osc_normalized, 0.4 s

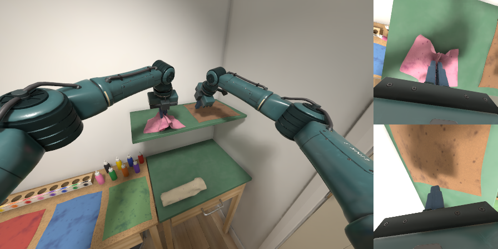R 714 -204 1213, 58 16 -80, -79 -14 -60, 0. L 642 -19 1213, 40 7 -91, 17 -99 0, 4. Base. Head -12 30. Camera 118 -19 1460, 85 -18 -50, -21 -98 0

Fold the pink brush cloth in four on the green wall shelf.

[0.000, 0.000, 0.000, 0.000, 0.000, 0.000, 0.99, -0.011, 0.007, 0.192, 0.011, -0.017, -0.015, 0.93, 0.000, 0.000, 0.000, 0.000, 0.000]
